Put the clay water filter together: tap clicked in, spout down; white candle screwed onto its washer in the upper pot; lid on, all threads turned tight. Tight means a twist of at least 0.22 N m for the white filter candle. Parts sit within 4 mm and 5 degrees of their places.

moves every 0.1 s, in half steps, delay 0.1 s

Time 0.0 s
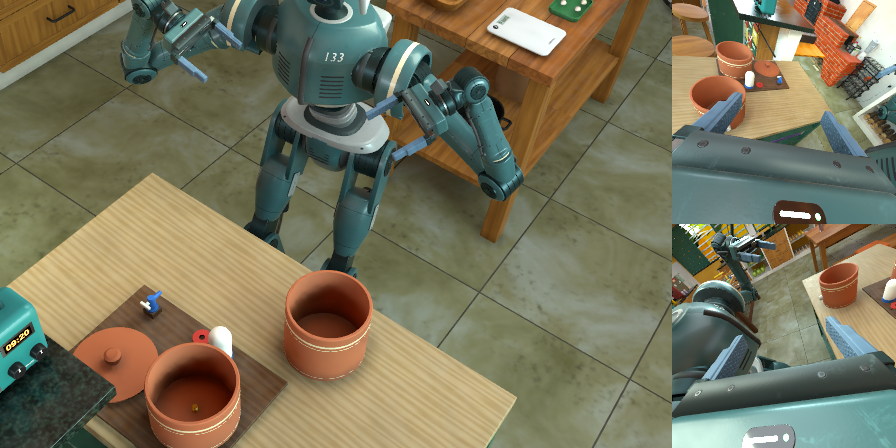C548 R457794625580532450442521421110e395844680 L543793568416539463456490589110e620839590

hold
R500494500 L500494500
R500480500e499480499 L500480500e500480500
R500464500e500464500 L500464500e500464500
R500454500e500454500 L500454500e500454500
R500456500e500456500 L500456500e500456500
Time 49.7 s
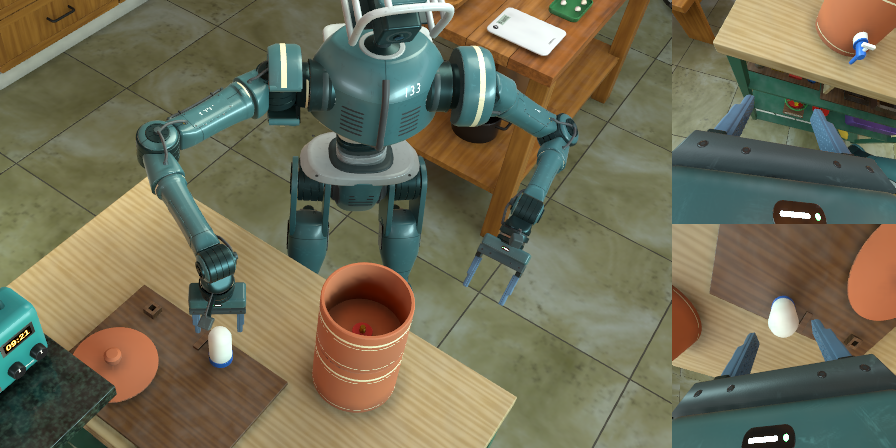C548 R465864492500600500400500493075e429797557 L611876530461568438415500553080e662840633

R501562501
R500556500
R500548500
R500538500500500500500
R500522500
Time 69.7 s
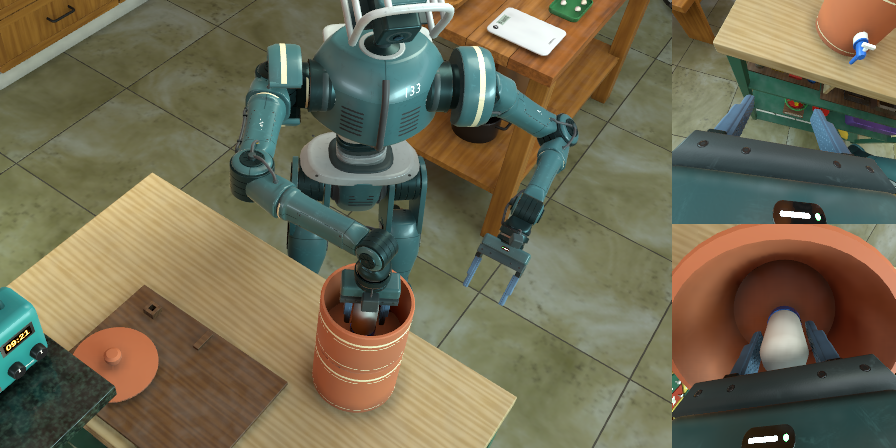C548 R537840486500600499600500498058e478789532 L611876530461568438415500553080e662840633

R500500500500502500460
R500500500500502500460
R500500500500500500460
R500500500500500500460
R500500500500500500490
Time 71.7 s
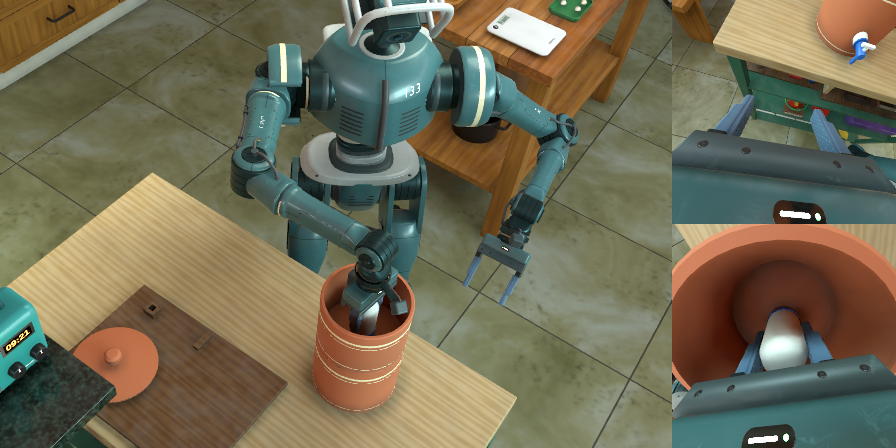C548 R537840486500600500425500434049e479787533 L610876530461568438415500553080e662840633

R500500497497614500500
R500500497497616500500
R500500497497616500500
R500500497497616500500
R500500497496616501500
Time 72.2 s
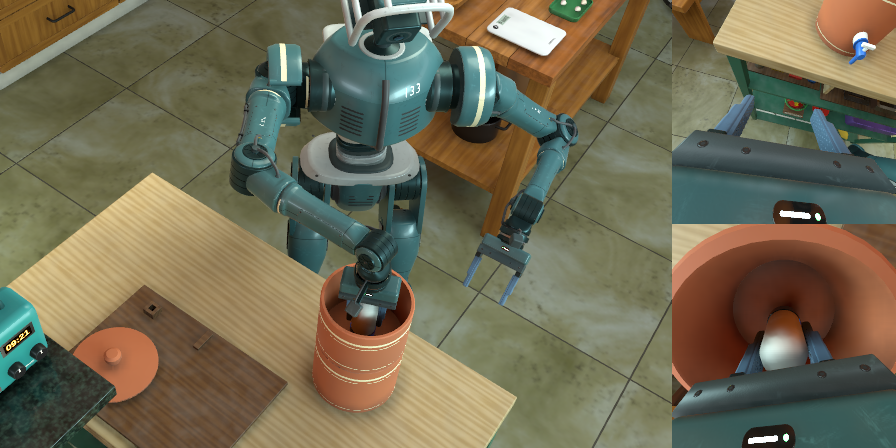C548 R538840486501600500408501540049e479785533 L610876530461568438415500553080e662840633

R499500499496616501500
R499500499499614501500
R499500499499616501500
R499500499499614501500
R499500499499616501500
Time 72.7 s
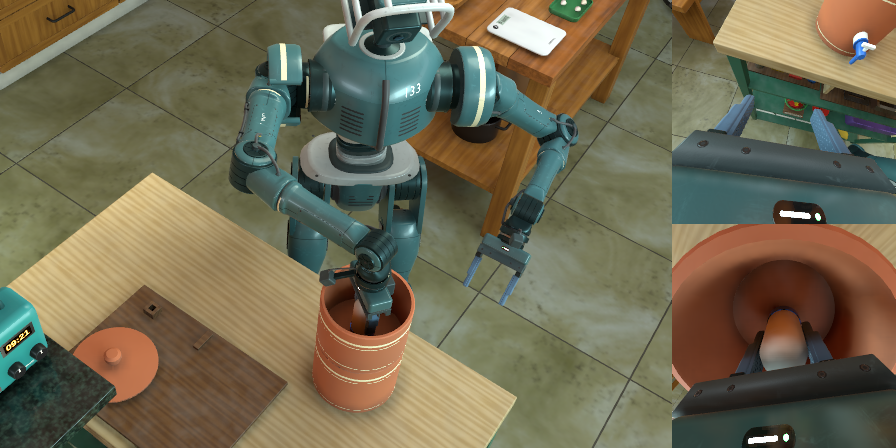C548 R538840486501600500488500599049e479783533 L611876530461568438415500553080e662840633

R499500499499592501500
R499500499499546501500
hold
hold
R499500499499500501510
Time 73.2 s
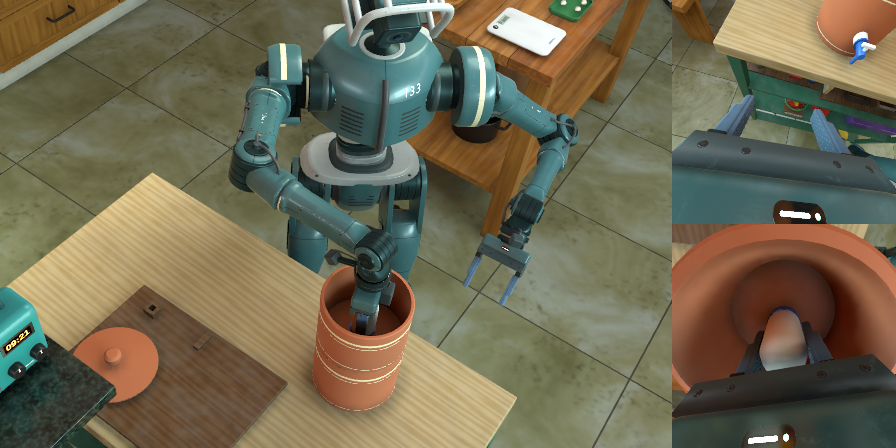C548 R538840486501600499529500596049e479783533 L611876530461568438415500553080e662840633

hold
hold
hold
R501498501500492500500
R500500500500454500500
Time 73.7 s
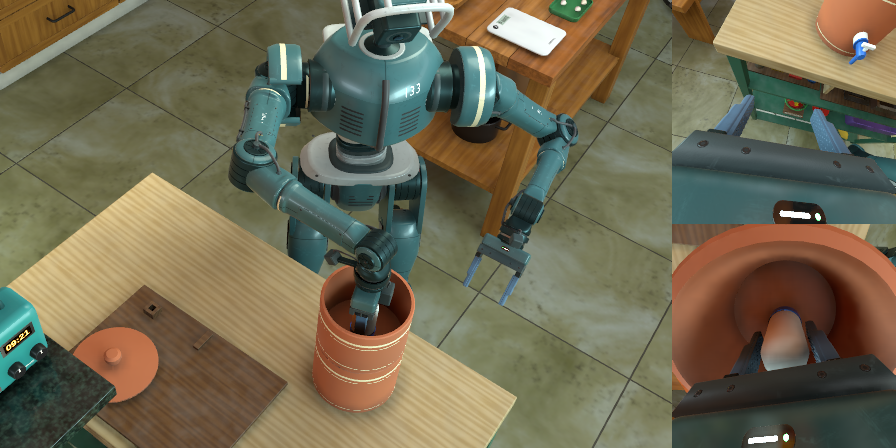C548 R537840486500600499529501596059e479783533 L610876530461568438415500553080e662840633

R500500500500412500500
R500502500500390503500
R500500500500386503500
R501500501501386501500
R500500500500384500500
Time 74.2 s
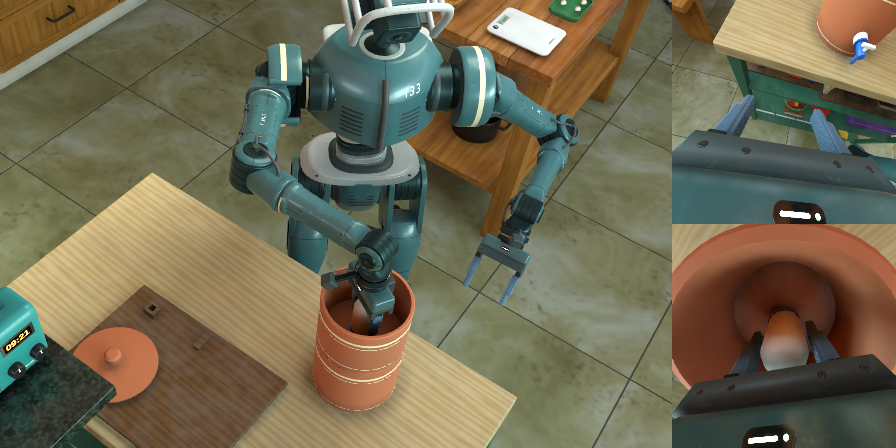C548 R538840486500600499441501581059e479784533 L611876530461568438415500553080e662840633

R500500500500384500500
R500500500500386500500
R500500500500384500500
R500500500501384501500e501496501
R500500500500386503500
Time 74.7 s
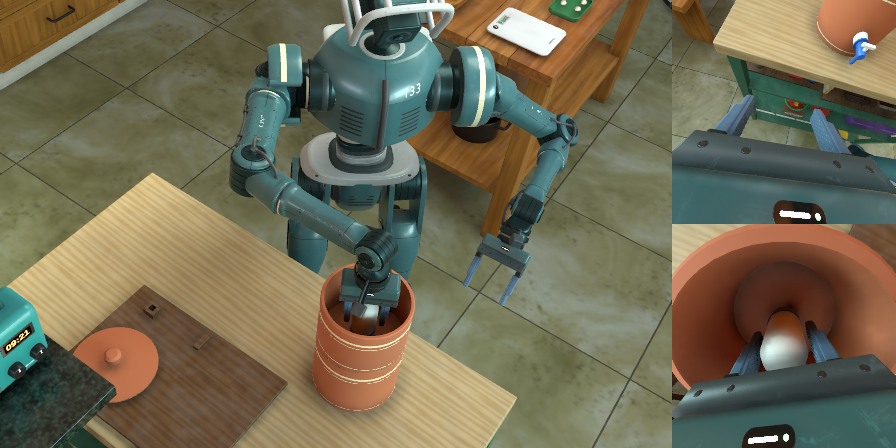C548 R537840486501600499400501499059e478786533 L611876530461568438415500553080e662840633

R500500500499386501500
R500500500500384500500
R497500500500384500500
R500500500501386501500
R500500500501386501500
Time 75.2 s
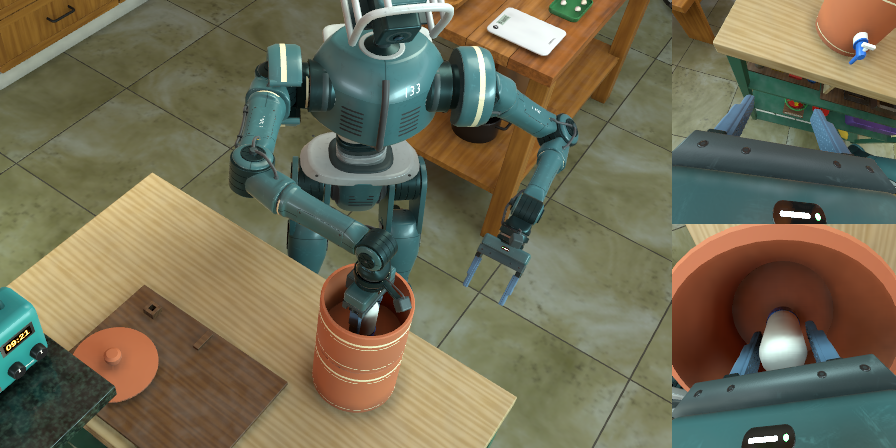C548 R537840486500600499459499409059e478786533 L610876530461568438415500553080e662840633

R501500499500386500500
R500502500500386500500
R500500500500384500500
R500500500501386501500
R500500500501386501500
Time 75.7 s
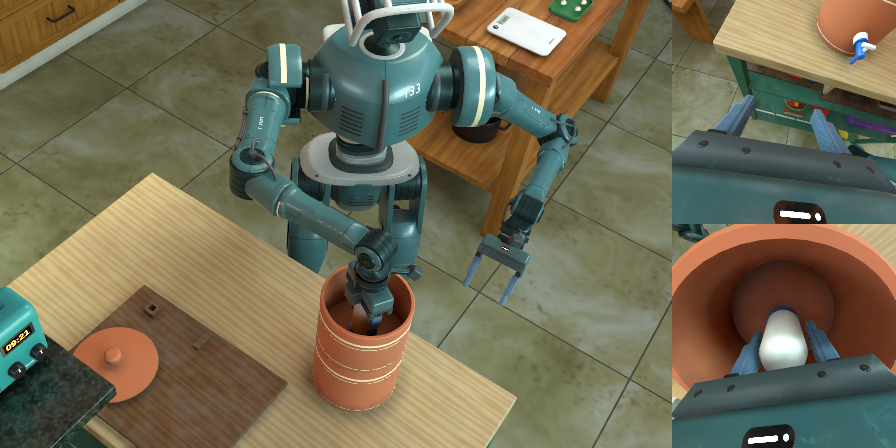C548 R537840486500600499557499418059e478788532 L610876530461568438415500553080e662840633

R500500500500384500500
R500500500500384500500
R500500500499392501500
R500500500499432501500
R500500500500474500500
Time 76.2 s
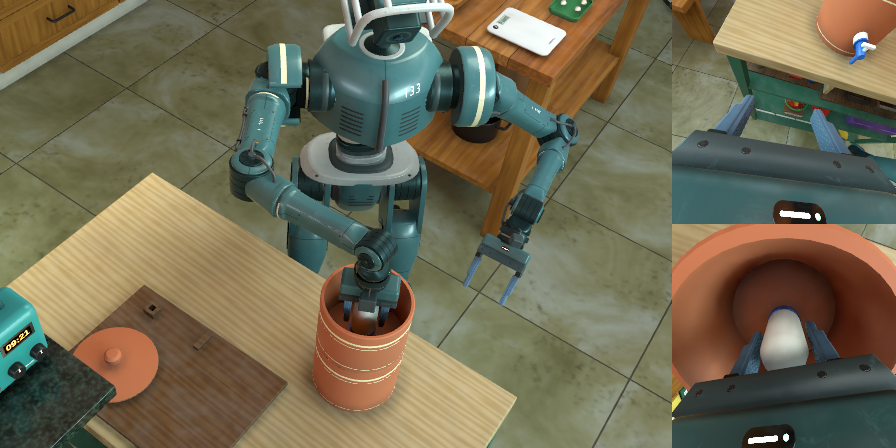C548 R537840486500600498600500493059e478789532 L610876530461568438415500553080e662840633

hold
hold
R500500500500500500460
R500500500500500500460
R500500500500500500460
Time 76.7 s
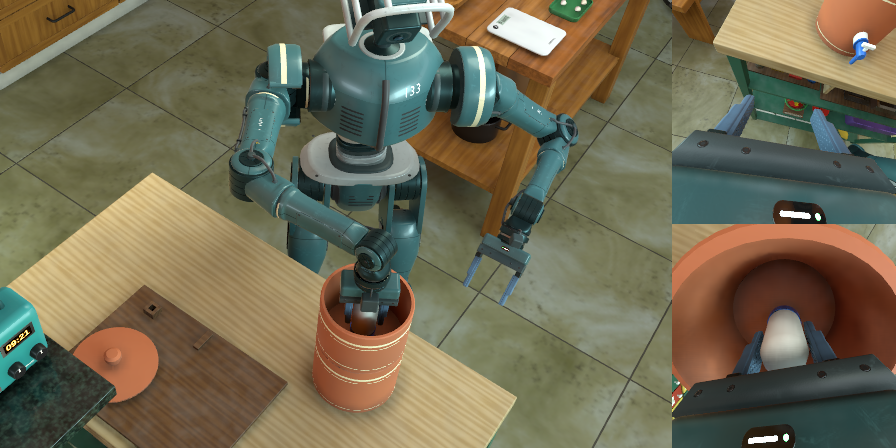C548 R538840486501600499600499498048e478789532 L611876530461568438415500553080e662840633

R499500501500500500460
R499500501500508500490
R500500500500546500490
R500500500500588500490
R500500500500610500500
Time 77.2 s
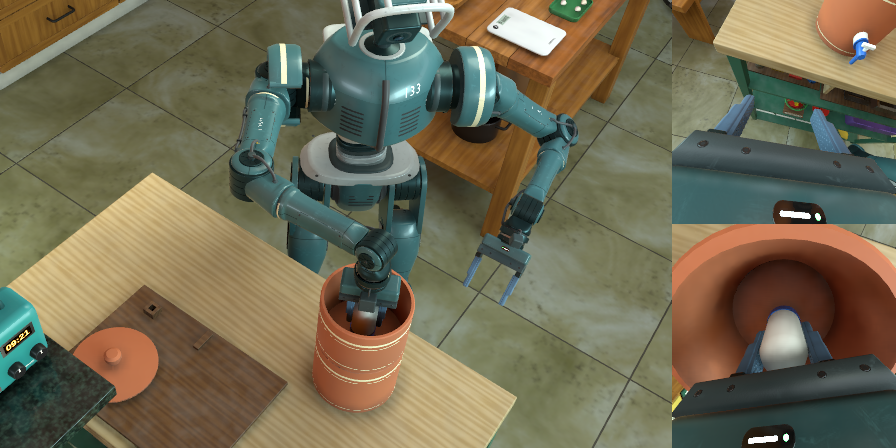C548 R537840486500600499597499476048e478789532 L610876530461568438415500553080e662840633

R500500500500614500500
R500500500500616500500
R500500500499614499500e499490501
R500500500499616499500
R500500500499614499500
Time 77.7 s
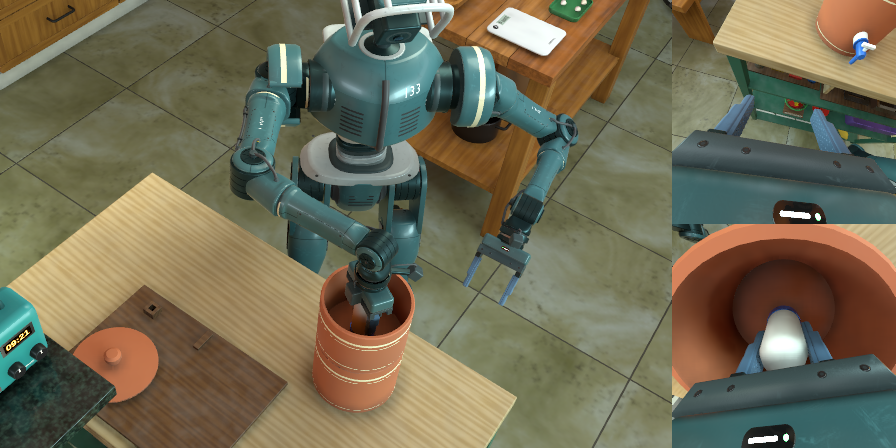C548 R537840486500600499529499404048e479788533 L610876530461568438415500553080e662841633

R501500499499614499500
R501500499499614499500
R501500499497616497500
R500500497497616497500
R500500497496614498500
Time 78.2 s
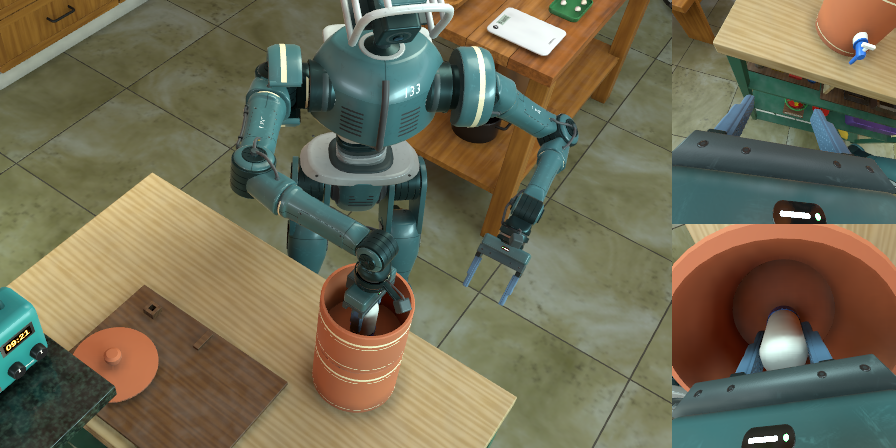C548 R537840486500600500432500426048e479787533 L610876530461568438415500553080e662841633

R500500497496614498500
R500500497496616498500
R500500497497614500500
R500500497497614500500
R500500497497614500500e497486503
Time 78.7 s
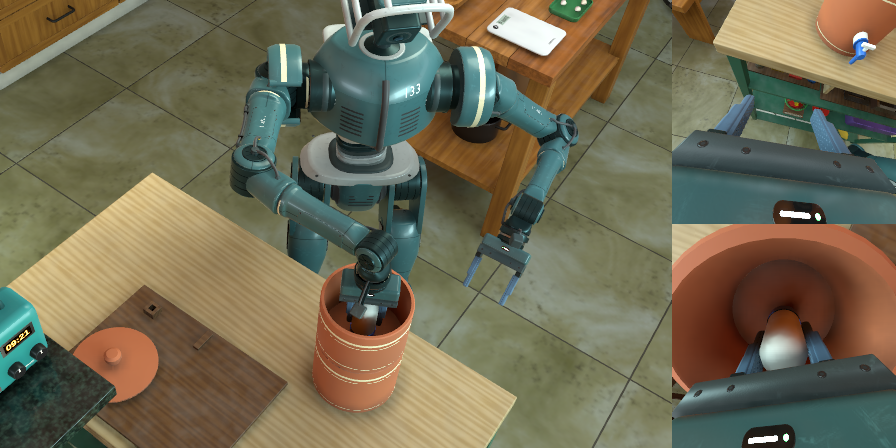C548 R538840486501600500405500530048e479786533 L611876530461568438415500553080e662841633

R499500496496616501500
R499500496496614501500
R497500497497616500500
R497500497499610501500
R499500499499590501500
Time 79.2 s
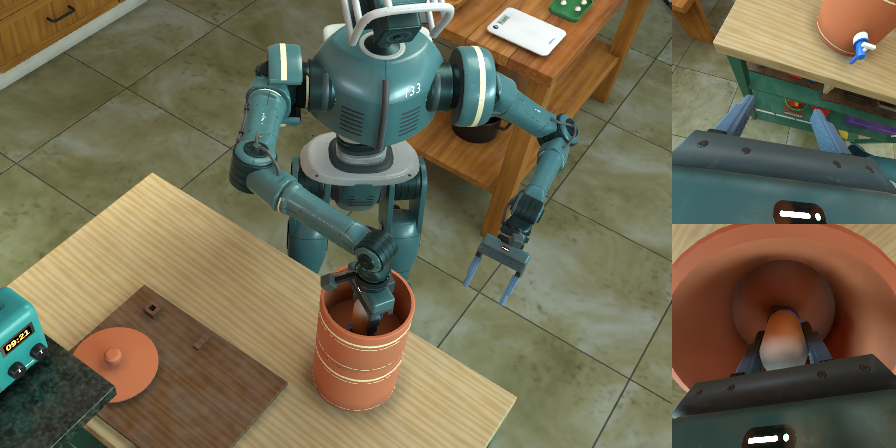C548 R538840486501600500467500595048e479784533 L611876530461568438415500553080e662840633

R499500499499566501500
R499500499499546501500
R499500499499530501500
R499500499499520501500
R499500499499514501500
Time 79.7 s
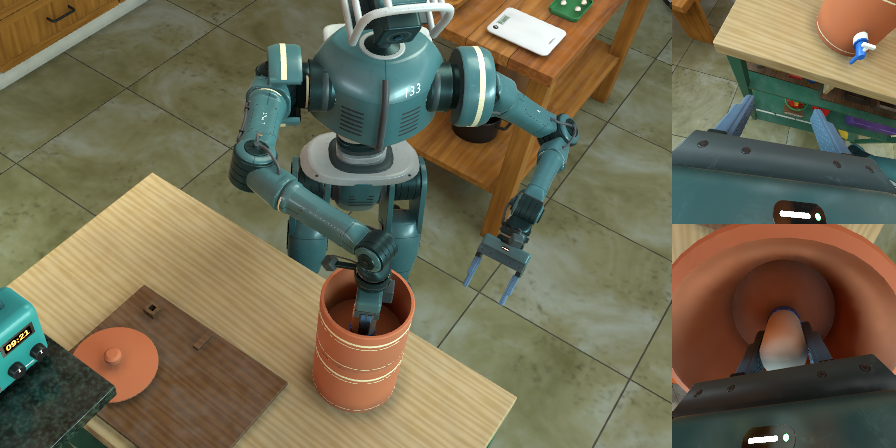C548 R538840486501600500514500599048e479783533 L611876530461568438415500553080e662840633

hold
hold
R499500499499502501514
hold
hold
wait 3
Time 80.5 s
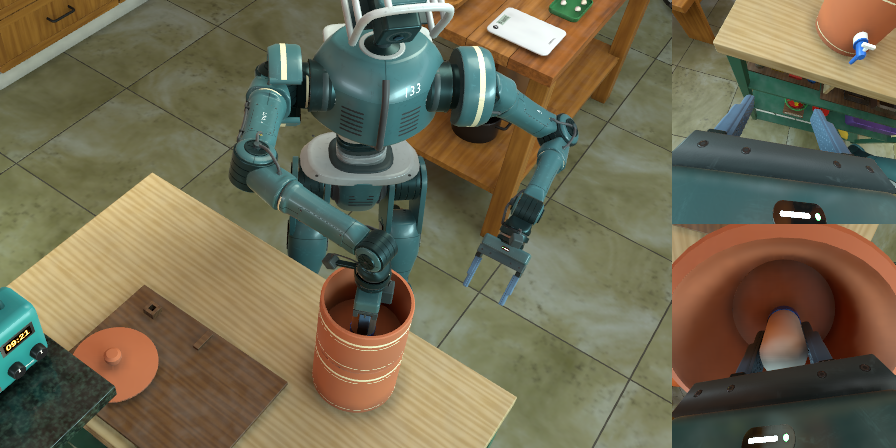C548 R537840486501600499518500598054e479783533 L611876530461568438415500553080e662840633

hold
hold
hold
hold
R500482500500490500503
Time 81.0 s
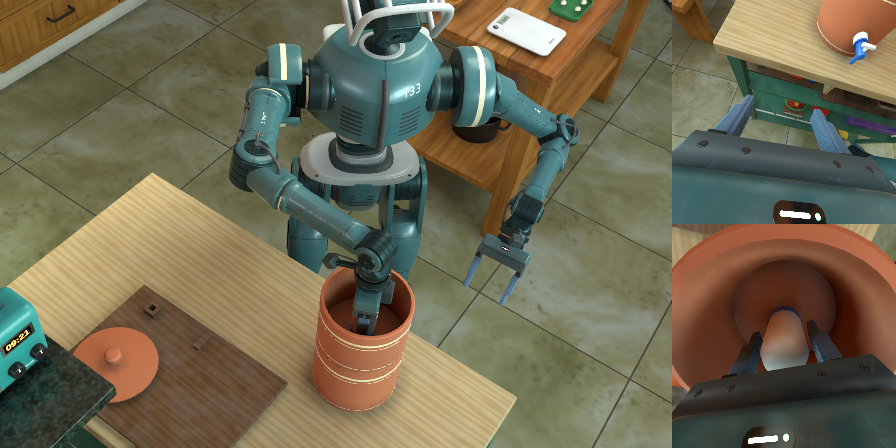C548 R537840486500600499519501598062e479783533 L610876530461568438415500553080e662840633

R500460500500478500500
R499432501500462500500
R493416501500452500500
R463406501494452503500
R429408502488456505500
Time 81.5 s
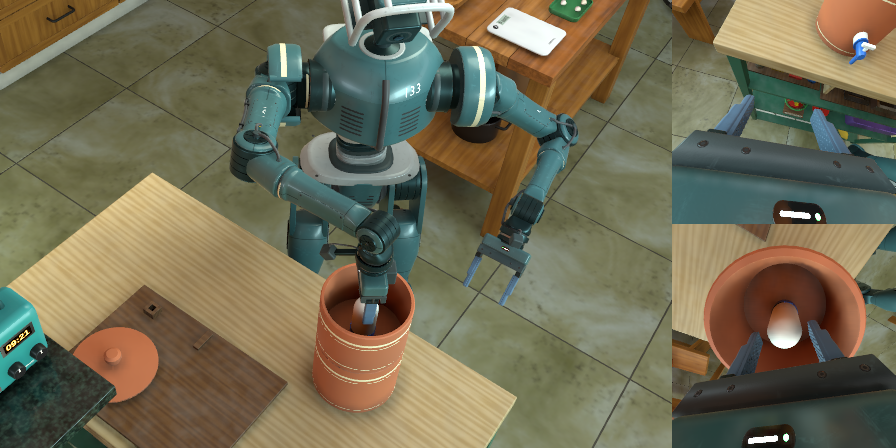C548 R535823486500600497486503599065e477775535 L611876530461568438415500553080e662840633

R401418504484462506500
R391432505483466508500
R381454503483468510500
R375482503481466512500
R371512504481466515500
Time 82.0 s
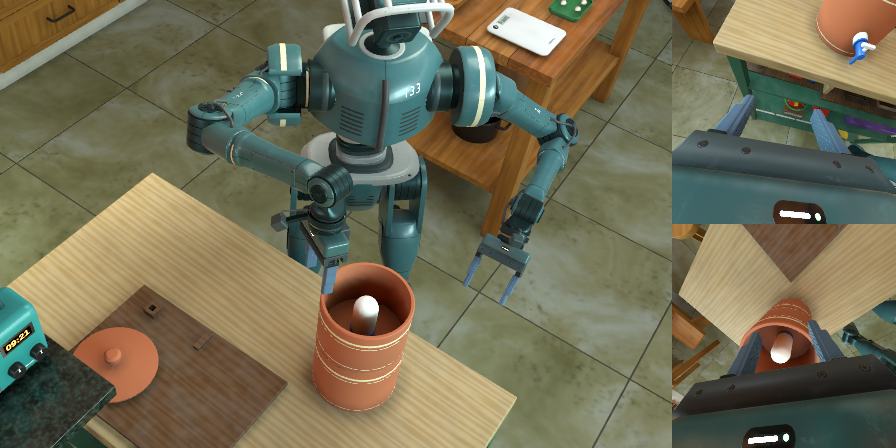C548 R509808486497598483457514589065e458769542 L611876530461567438415500553080e662840633

R374534504482468516500e401524558
R381550503485470516500e412530558
R384560503485470519500
R388568505485472519500
R389574503486474518500
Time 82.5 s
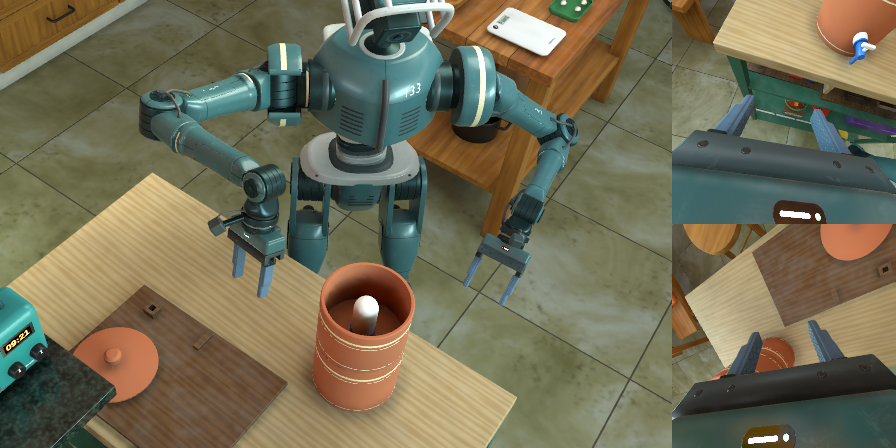C548 R478820487490593465431519570065e433776557 L611876530461568438415500553080e662840633

R392572503485474516500
R394572505485472516500
R394574505485472519500
R392574503485474519500
R394574505486474518500
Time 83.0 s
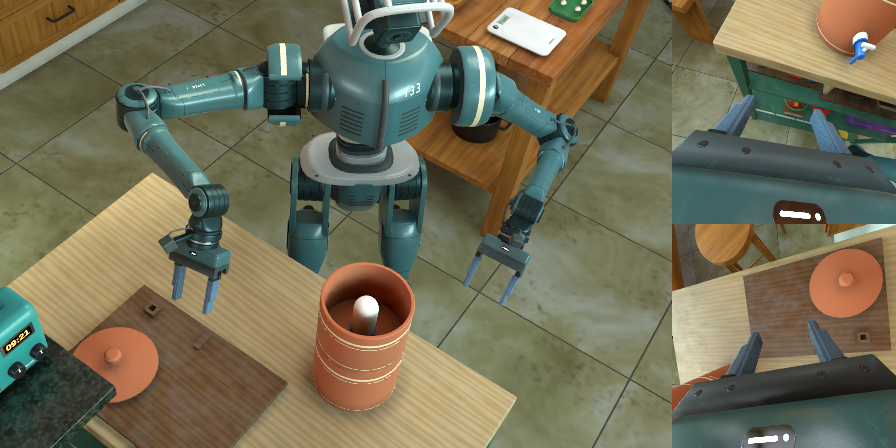C548 R450839488487586450414515548065e417789576 L610876530461568438415500553080e662840633

R392574506485472516500
R394572505485472516500
R396570505485474516500
R401568504486474518500
R409562504488476516500
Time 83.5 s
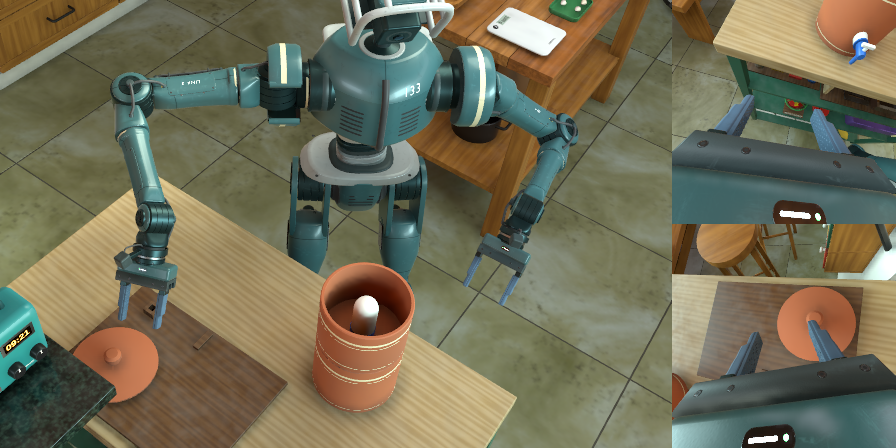C548 R422858489489576436403506524065e411796593 L611876530461568438415500553080e662840633

R435546503491482511500
R456532502493488507500
R479516500
R490506501
R497500500500500500500
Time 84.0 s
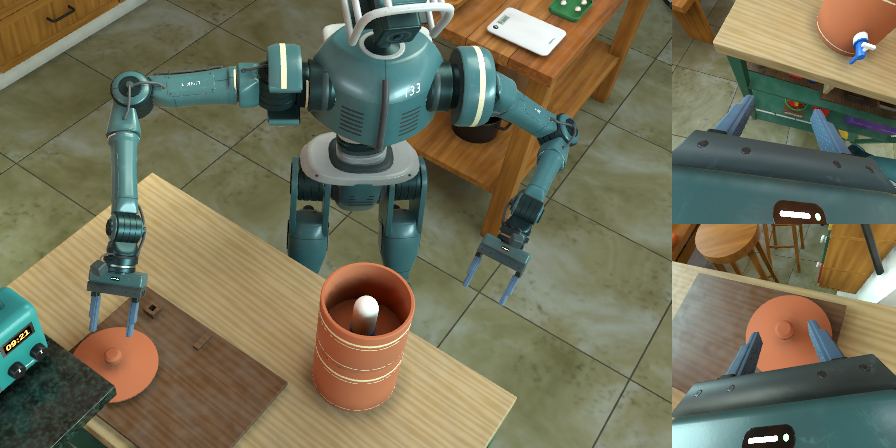C548 R409867489491571430401500512065e410797596 L610876530461568438415500553080e662840633

R500500500
hold
hold
hold
R503520492
R505542482
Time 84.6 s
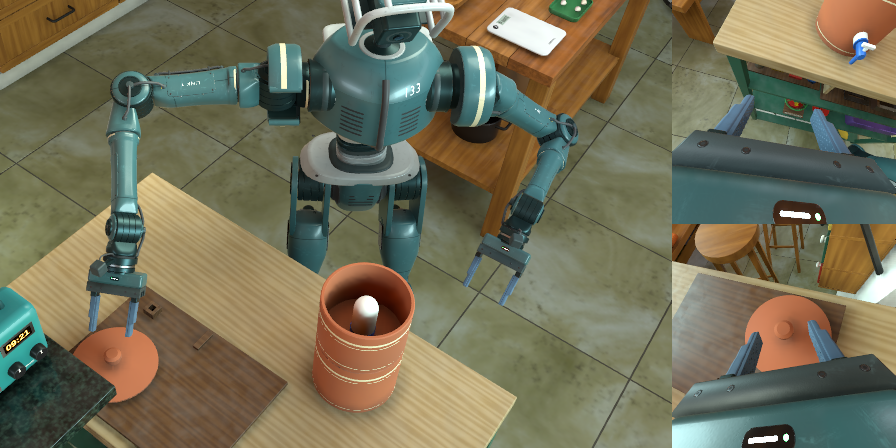C548 R409867489491571430401500512065e410797596 L610876530461568438415500553080e662840633

R506556473e512504448 Le500502500
R503556470
R500548473
R499544482
R498524489
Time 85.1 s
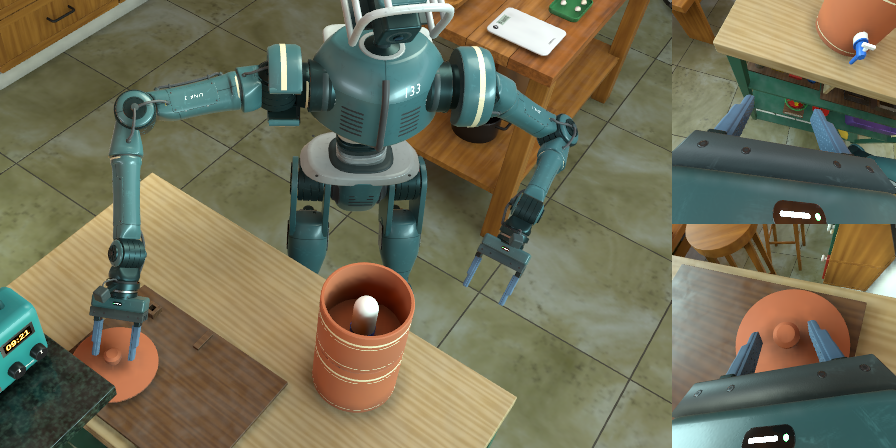C548 R410882482492571430401500512065e414800582 L610876530461568438415500553080e662841633

hold
hold
hold
R500500500
R500500500500500500460
R500500500500500500460
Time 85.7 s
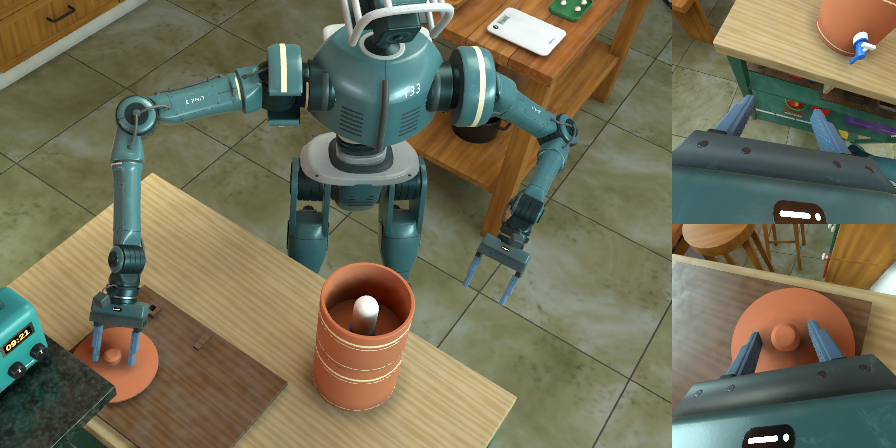C548 R410883482492571430401500512065e414800581 L610876530461568438415500553080e662841633

R500500500500500500460
R500500500500500500460
R500500500500500500460
R503500500500500500464
R503496500
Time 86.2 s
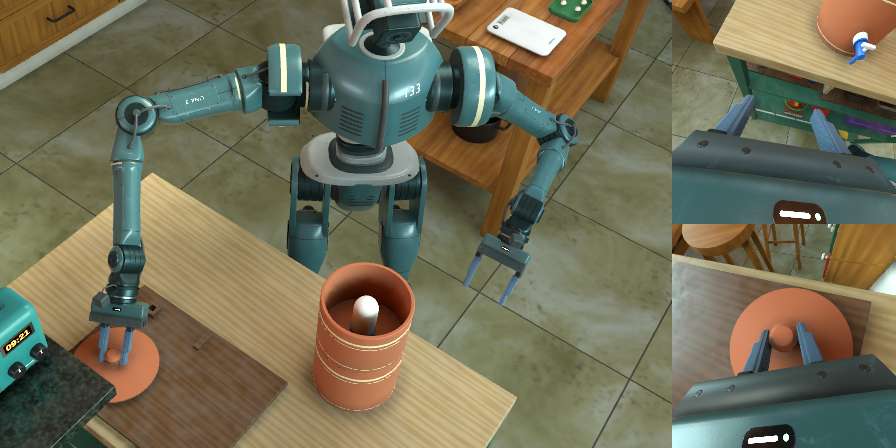C548 R410883482491571430401500512036e414800581 L610876530461568438415500553080e662841633

R503480500
R508458500
R528438499497498500500
R554428500497494500500
R575418499500492500500
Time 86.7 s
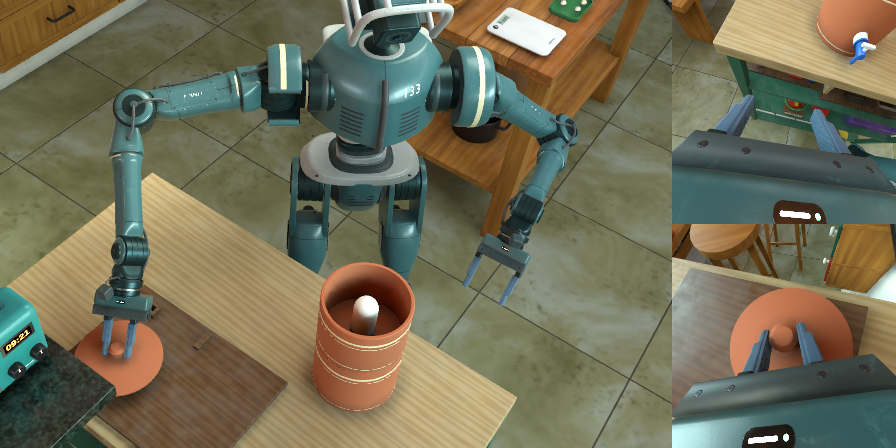C548 R416873482493571430401500510035e412798586 L610876530461568438415500553080e662841633

R591408499500490500500
R598404498499488499500
R598404498499488499500
R601402498499488499500e502480490 Le500500500
R602402499497488500500
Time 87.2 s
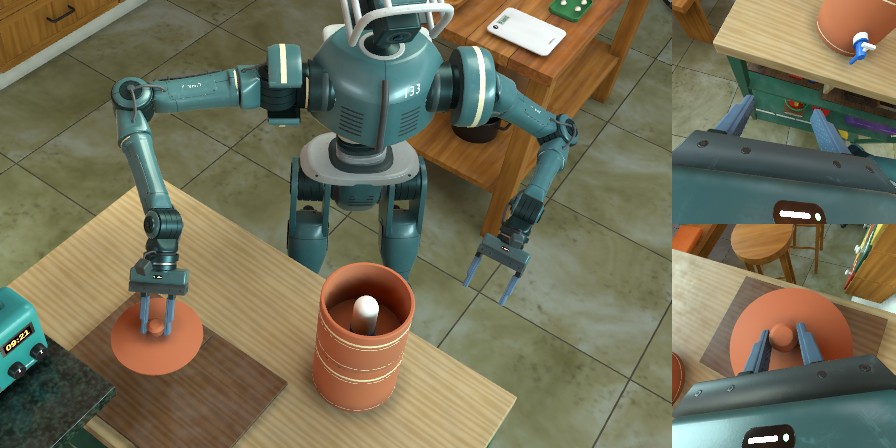C548 R440850482500572430400500501035e412795588 L610876530461568438415500553080e662841633

R602400499497488500500
R600404501500488500500
R602402496500488500500
R601404498499488499500
R605404499499488499500e528458448
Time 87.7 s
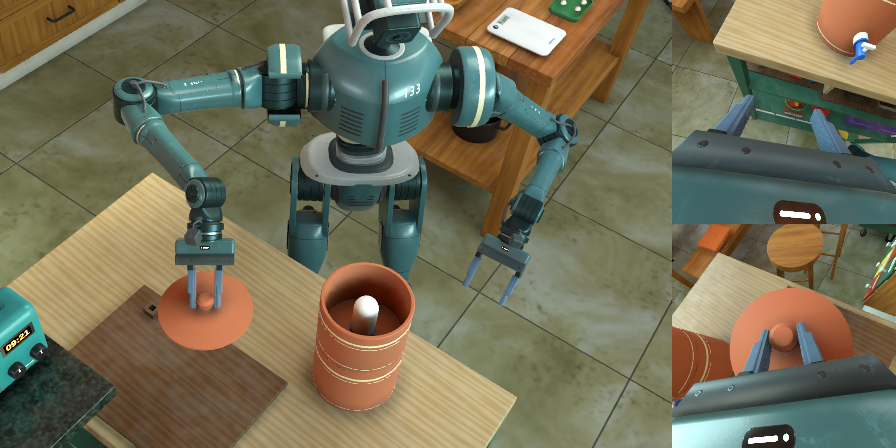C548 R466825482507571430400500490035e415788579 L610876530461568438415500553080e662841633

R605408499497490500500e532452446
R608414500497488500500e541446444
R616422500499488499500
R622442500500488500500
R629462502499486501500
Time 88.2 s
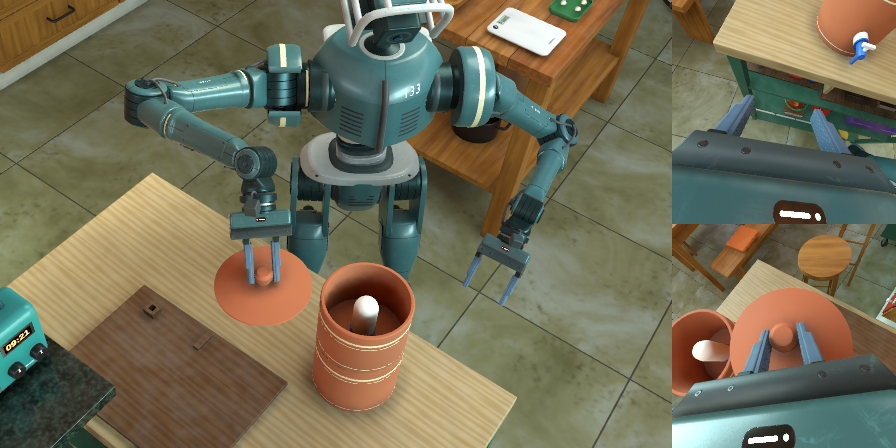C548 R495805483514571431402500480035e427775564 L610876530461568438415500553080e662841633

R623496502497488500500
R612518501499490499500e561484445
R584524500499492499500e547490460
R555516501499494499500e534494475
R527508503
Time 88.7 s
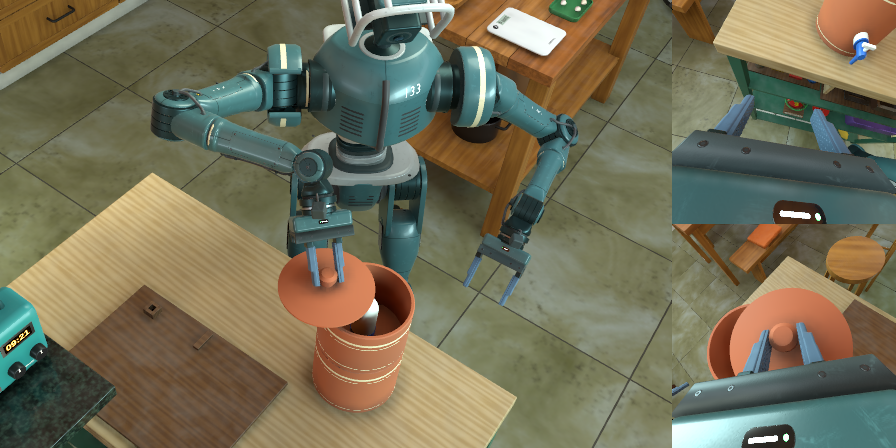C548 R520808483520571432404500472035e441771551 L611876530461568438415500553080e662841633

hold
R500498500
hold
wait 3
R520498504
R539500505499500501500
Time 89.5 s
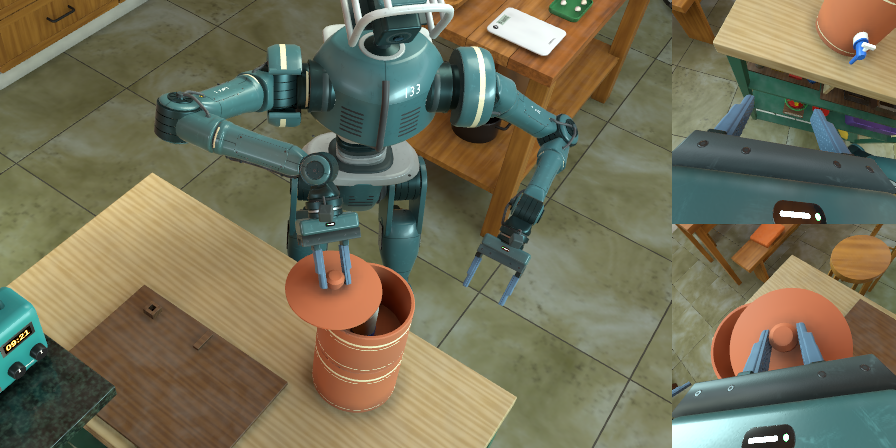C548 R521809483520571432404500472035e442771551 L610876530461568438415500553080e662841633

R562502506
R573504506499500501500
R565512506
R545518505499498501500e539496481
R521524502e520500490
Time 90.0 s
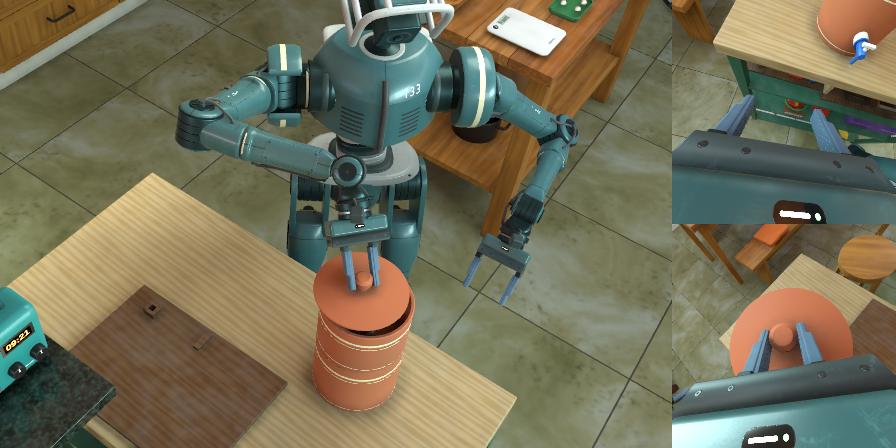C548 R537811484519571432404499472035e456769543 L611876530461568438415500553080e662841633

R507522502
R500520503500500500500
R499516501
hold
hold
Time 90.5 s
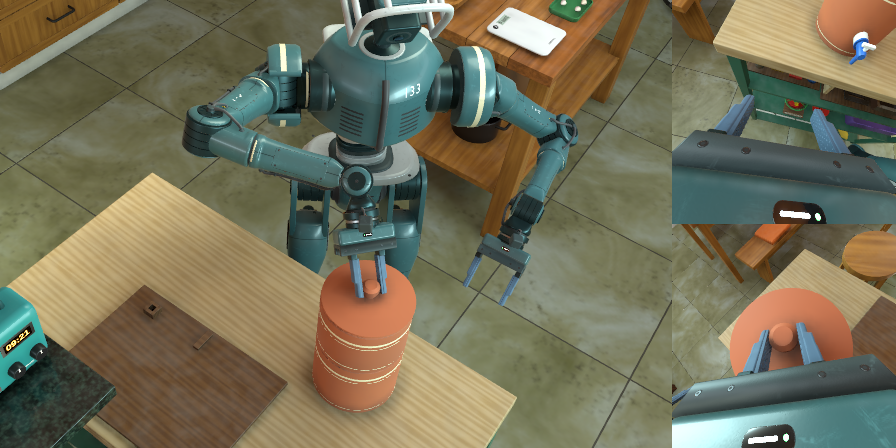C548 R539817484519571432404498471035e456771542 L610876530461568438415500553080e662841633

hold
R500498500500500500500
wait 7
R499498501500500500540
R500500500500500500540
R500500500500500500540
R500502500500500500534
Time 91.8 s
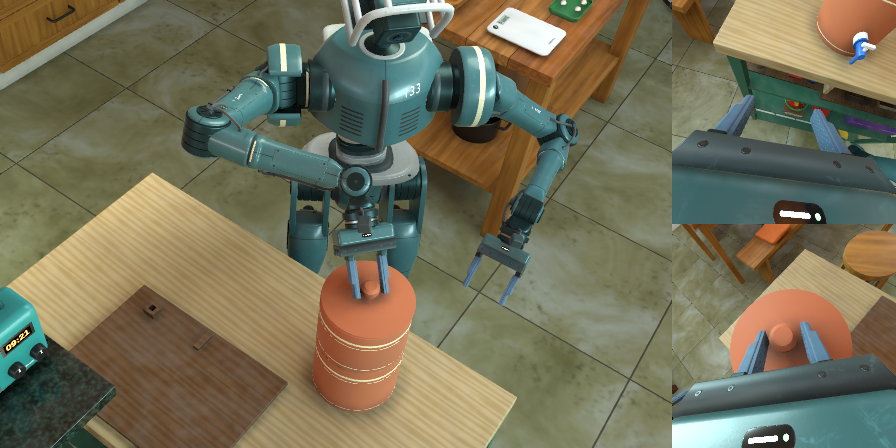C548 R538817484520571432404499471050e456771542 L610876530461568438415500553080e662840633

hold
hold
hold
hold
hold
R497492511501500501500
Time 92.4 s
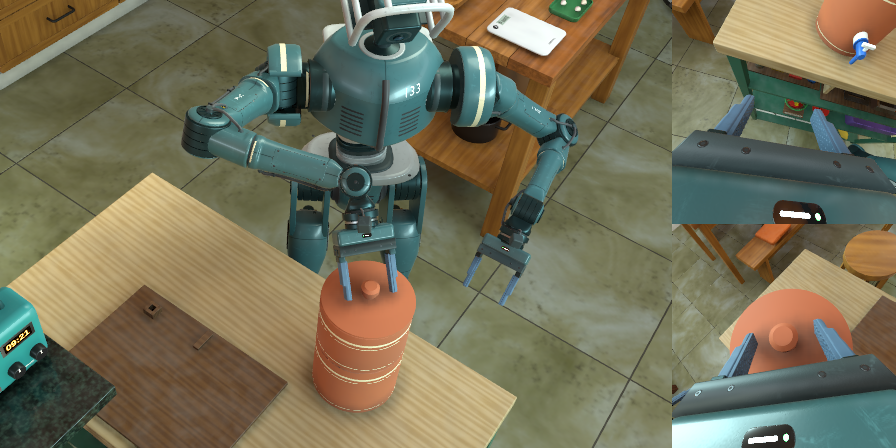C548 R538817484520570432404499471080e456771542 L610876530461568438415500553080e662841633

R493478525
R474460534499504501500
R447448534499510501500
R417448519500516500500
R397460499501520499500e437492547
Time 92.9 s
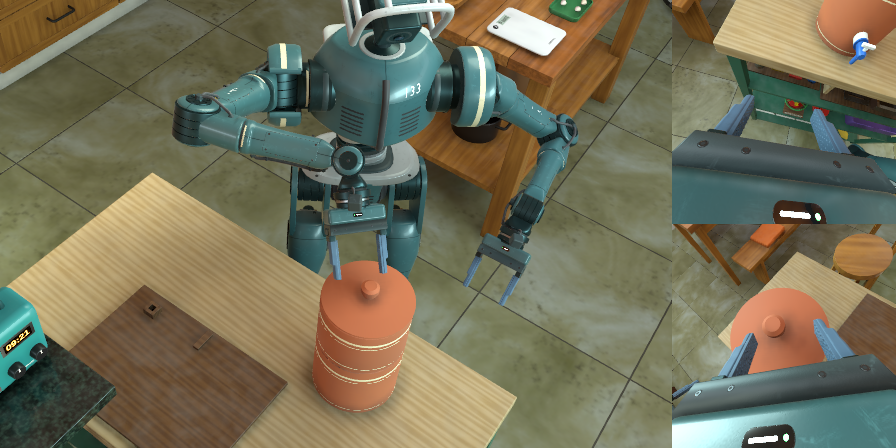C548 R531808491516570431403498476080e451768546 L611876530461567438415500553080e662841633

R386470485500524500500e438496548
R386472482501524501500
R402476484501520501500
R427482488500516500500
R456490494500510500500
